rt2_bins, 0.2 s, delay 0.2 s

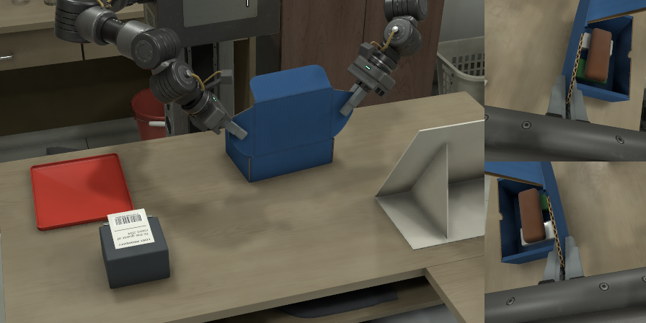R 653 -133 143, 0 69 -72, 100 0 1, 3. L 640 130 143, 7 -69 -72, -100 -9 -1, 2. Base. Camera 2052 -632 1045, -79 28 -55, 34 94 0

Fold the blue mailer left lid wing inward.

0 122 130 128 132 128 81 244 122 125 128 124 127 175 244 128 128 128
